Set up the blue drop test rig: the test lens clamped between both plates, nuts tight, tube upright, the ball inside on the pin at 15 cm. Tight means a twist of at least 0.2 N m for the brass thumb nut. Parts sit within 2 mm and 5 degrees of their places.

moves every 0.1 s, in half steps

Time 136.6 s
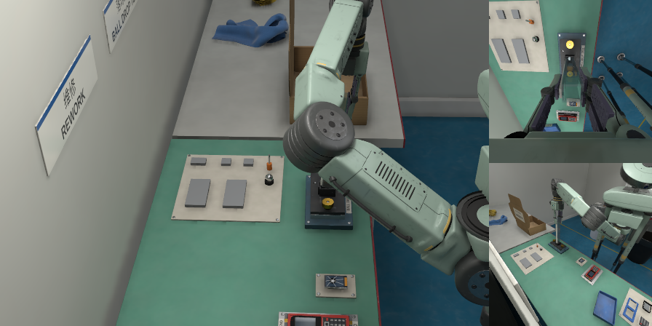C536 R543703580491599495599509491029e525668500

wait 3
R500502500501502497500
R499502498503502497500
R497500495505500496500
R495500494506500493500
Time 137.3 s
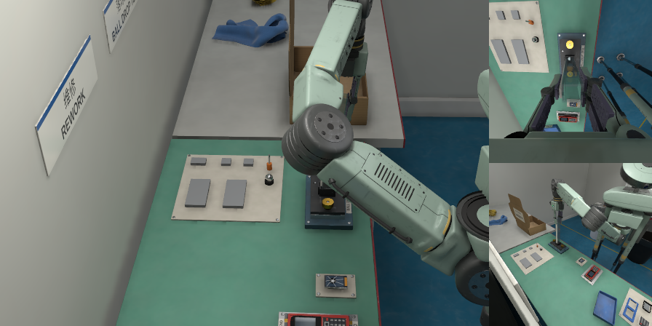C536 R543704580492600496599508491029e524668498

R493500494
R494500496504500494500
R493500494504500494500
R493500494506500493500
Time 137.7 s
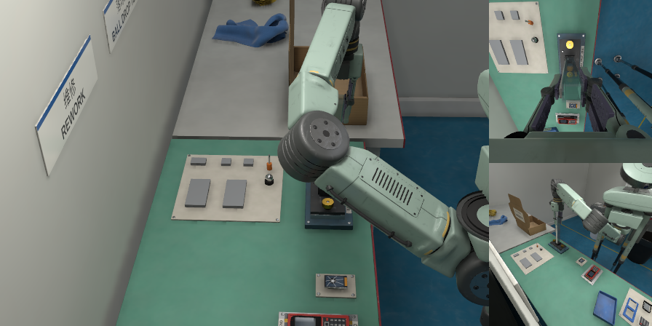C536 R541704578495600499599505491029e522670495

R491500495506500493500
R491500495506500493500
R493502494506500493500
R492502493506502493500
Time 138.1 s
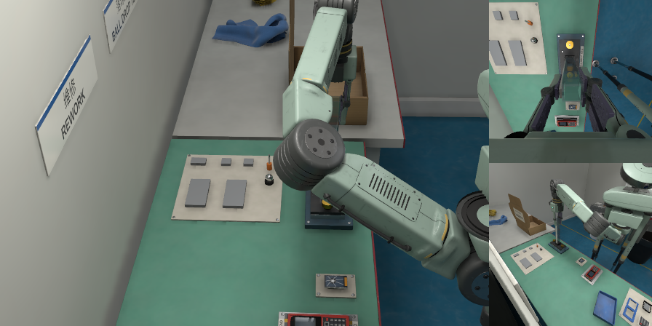C536 R539704577499600502600501491029e520672492

R493502494504502494500
R496504495502500495500
R497504497503500497500
R497504497503500497500
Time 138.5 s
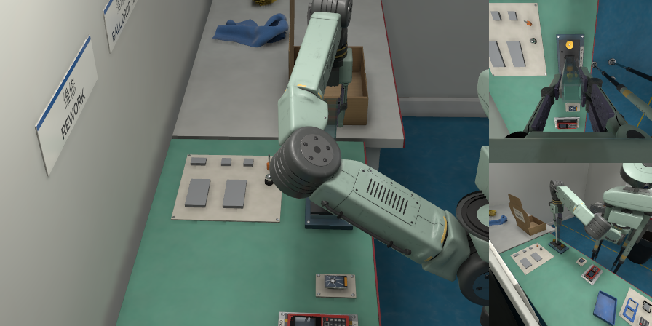C536 R538704576502600505600499491029e519673490

R497506497503500497500
R499508498
R500508500
R500510500
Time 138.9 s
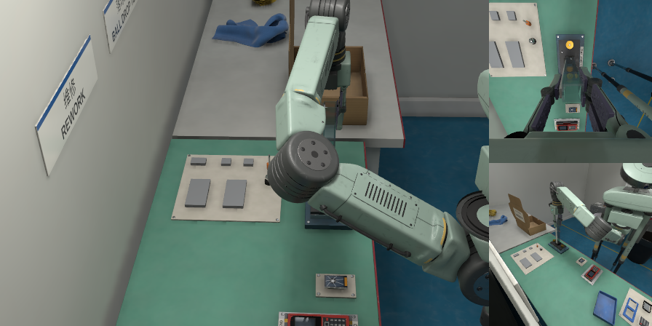C536 R538706575503600506600498491029e518675488

R500510500
R500510500
hold
R500504500
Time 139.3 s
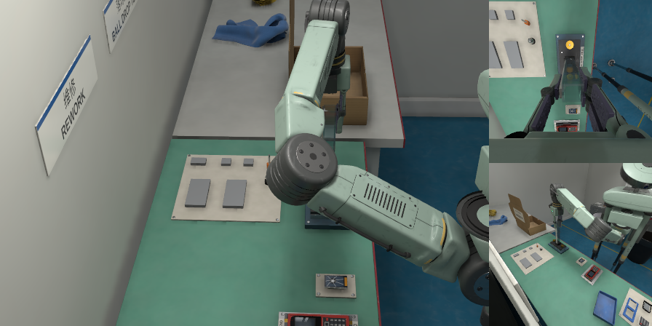C536 R538708575503600506600497491029e517675488

hold
hold
R500500500
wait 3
R500500500500500500517
hold
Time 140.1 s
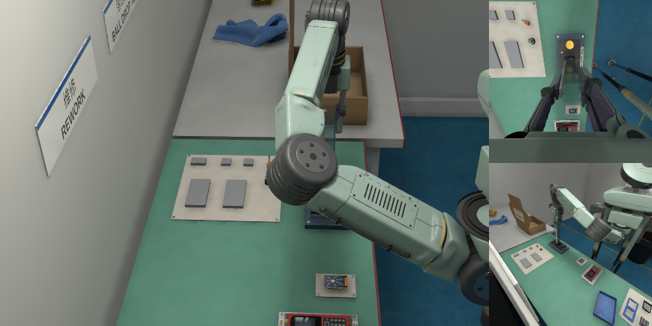C536 R538708575503600506600498491030e517675488

hold
hold
hold
hold
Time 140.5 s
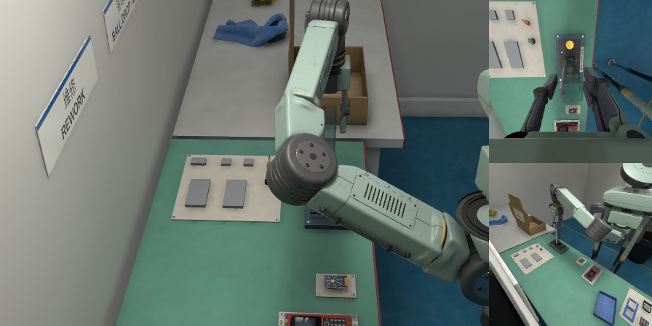C536 R538708575503600506600497491046e517675488

hold
hold
hold
hold
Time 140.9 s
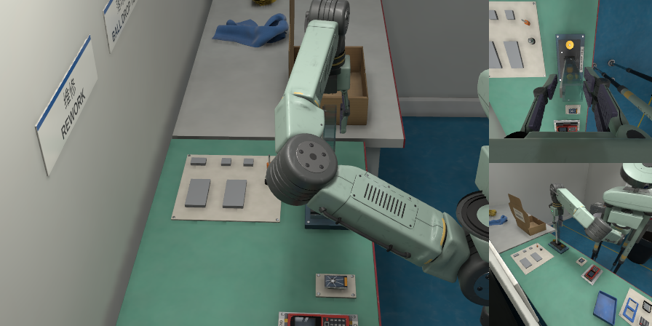C536 R537708575503600506600497491046e517675488

hold
R501502517498500501500
R503502536495498503500
R503506563495496503500
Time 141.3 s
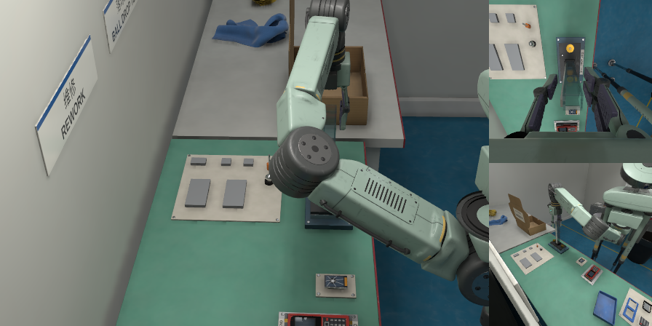C536 R538708579503600504600498491046e518675492

R497514579495490503474
R473538570495470504500
R448562555495448504500
R428582549499432503500
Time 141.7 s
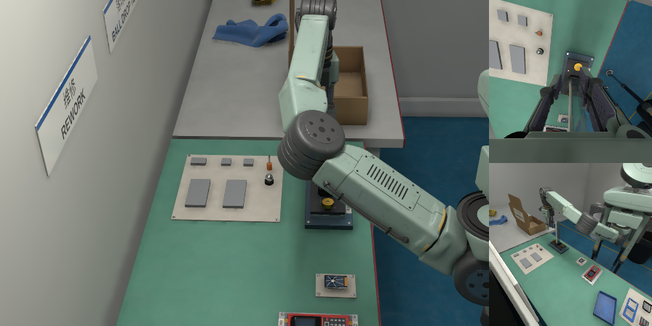C536 R532716593500600499599500513031e522676507

R422588545501428502500
R419590544503424501500
R427586542503428501500
R434578537501436502500
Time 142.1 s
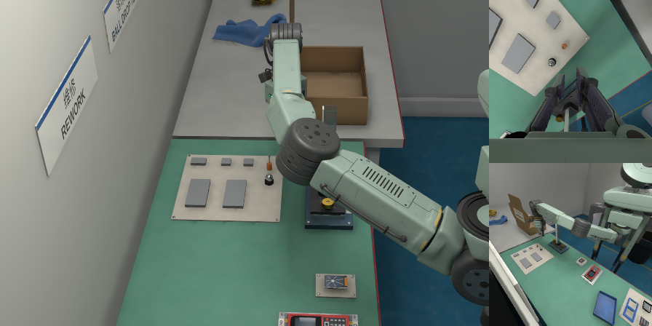C536 R514737604500600499575500566020e522685514

R448560531501452502500
R465540520503466501500
R477526513503478501500
R489510505501490502500
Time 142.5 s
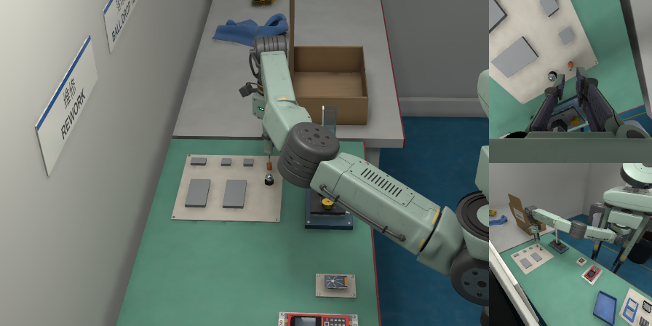C536 R508744608500600500558500581020e522690519

hold
R499500498
hold
hold
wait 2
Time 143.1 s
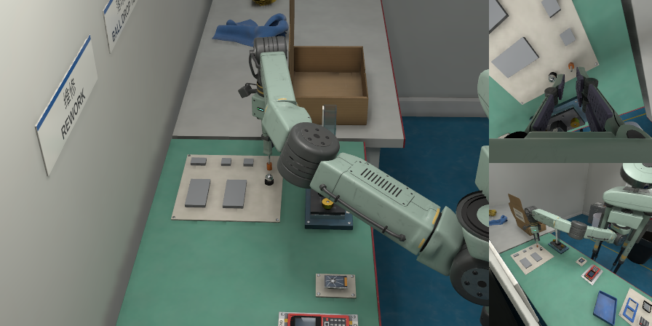C536 R507744608499600500558501582020e522690519

R499514503
R499526503
R499528503
R500522500
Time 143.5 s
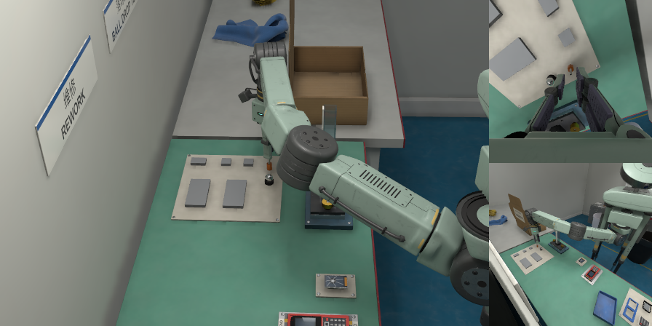C536 R507749608500600500558501582020e522692519

R500512500
hold
hold
R500500500502500499480
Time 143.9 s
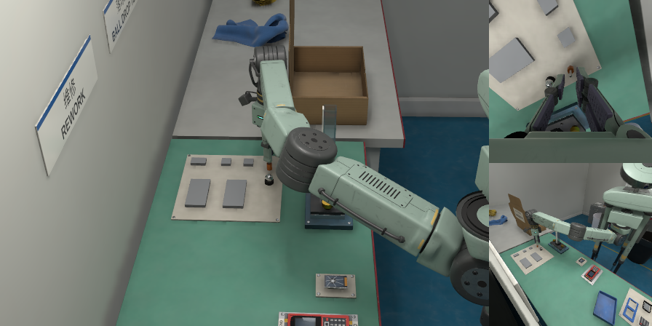C536 R507750608500600500558501582020e521693519

hold
R499500498500500500500
hold
hold
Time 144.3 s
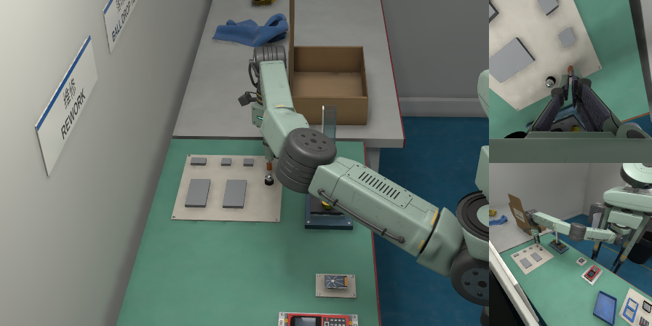C536 R507750608500600500558500582004e521693519

hold
hold
hold
hold
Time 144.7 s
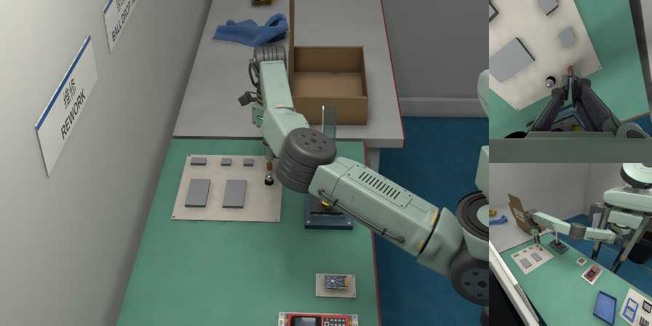C536 R507750608500600500558500582003e521693519

hold
R508502494
R518502487
R525506482
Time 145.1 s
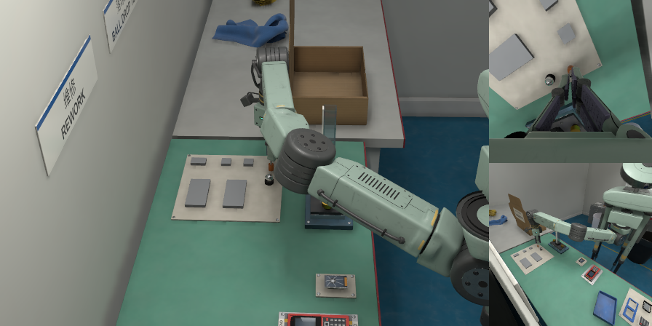C536 R509750607499600500558500582003e520692517

R527510481
R525518482
R523526483
R520534486
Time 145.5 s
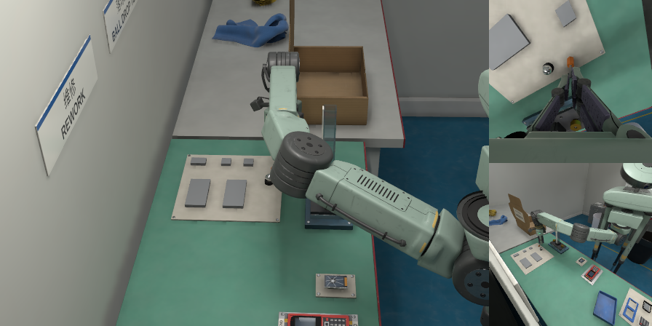C536 R514751604499600501558500582003e518691512

R513538490
R509536491
R506524495499500498520
R504514498
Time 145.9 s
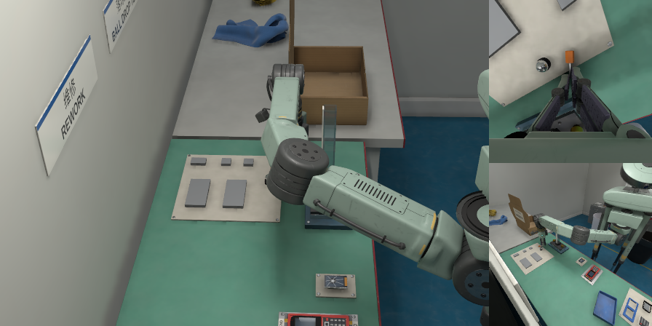C536 R517758601500600500558500582005e517693511

hold
R500500500500500500500
hold
hold
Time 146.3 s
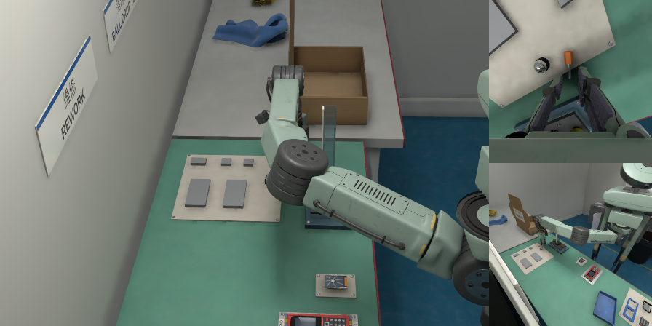C536 R517759601500600500558500582026e517694511

R498498501
R492490506
R482480513
R465480525
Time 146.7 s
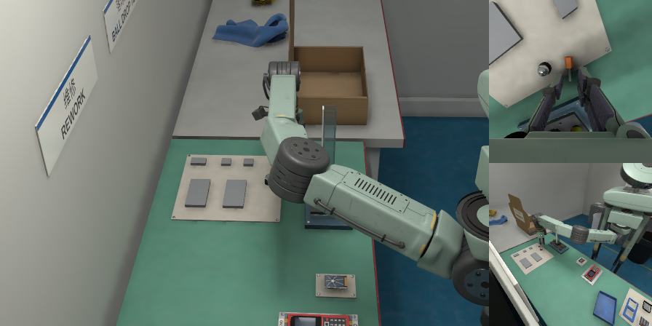C536 R514756603500600500558500582026e518693512

R452486533
R459494530
R473498519
R488500508
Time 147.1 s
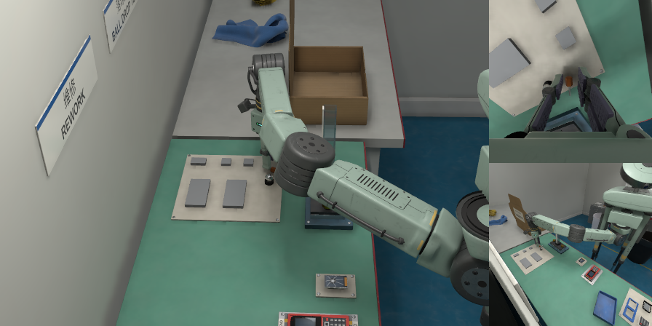C536 R507755609501600500558500582026e521695519

hold
hold
hold
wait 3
R498508496500492500500
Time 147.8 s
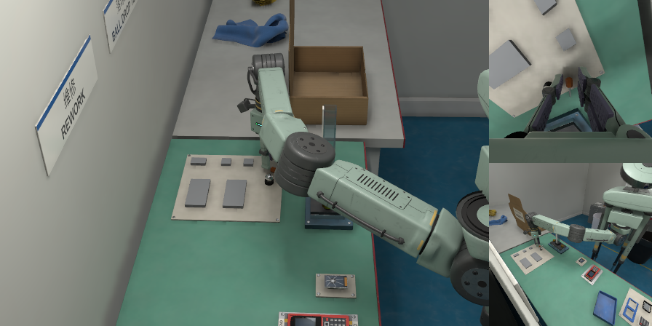C536 R506755609500600500558500582026e521696519

R496516495500486500500
R497520497500490500500
R500516500500496500500
R502510499
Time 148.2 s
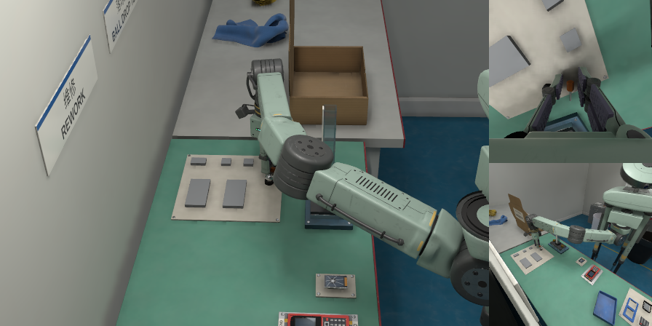C536 R506758608500600500552500585026e520697519

hold
hold
R500500500500500500483
hold
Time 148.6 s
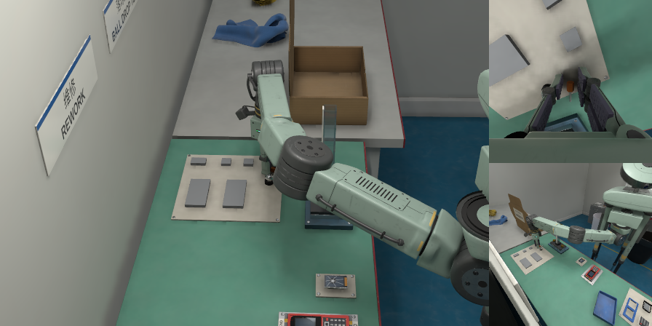C536 R506759608500600500552500585024e520697519

hold
hold
hold
hold
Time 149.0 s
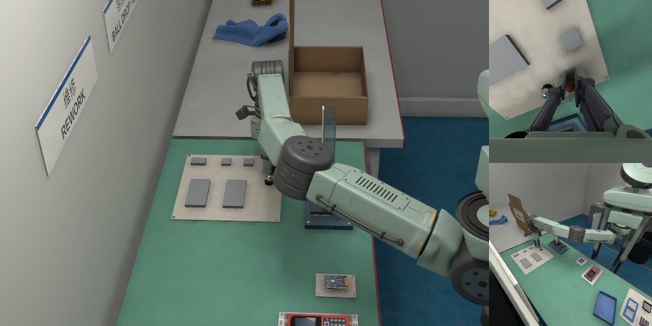C536 R506759608500600500552500585012e520697519

R500500500500500500496
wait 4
R500484500
R502464499500502500500
R514434496500516500500
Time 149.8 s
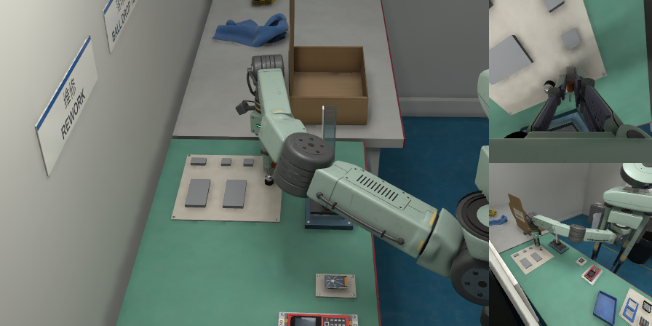C536 R506755608500600500552500585012e520695519

R528416494500536500500
R550426488500564500500
R569446482500588500500
R580458478498600501500
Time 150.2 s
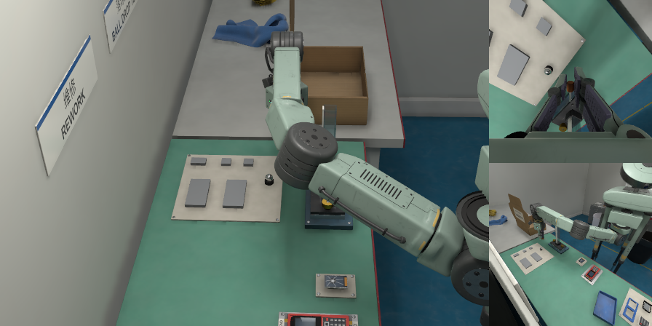C536 R518739605499600501589500546012e521688515

R580466478497600499500
R583468479499604498500
R580468478499604498500
R580468478497604499500
